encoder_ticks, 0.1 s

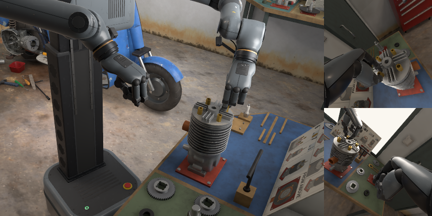R joints 79 90 -78 119 -104 40 -145, 535 -164 295, 13 5 -99, 92 37 14, 0, tips 24 44 81, 23 47 124, 6 44 75, -13 41 67. L joints 62 59 -59 99 87 -54 -6, 630 111 241, -1 0 -100, -56 83 0, 0, tips 15 -36 123, 24 -57 125, 6 -45 63, -14 -43 56. Torso joints 707. Base. Camera 1098 -606 755, -60 58 -55, 65 76 9
2942,3077,1160,3397,860,2505,399,0,24,44,81,23,47,124,6,44,75,-13,41,67,2756,2717,1375,3173,3033,1433,1974,0,15,-36,123,24,-57,125,6,-45,63,-14,-43,56,707,0,0,2048

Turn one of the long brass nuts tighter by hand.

2942,3077,1160,3395,861,2504,397,0,23,44,80,24,47,124,6,43,75,-13,41,66,2764,2688,1398,3113,3126,1386,1802,0,22,-65,110,22,-30,110,6,-45,64,-13,-42,57,707,0,0,2048
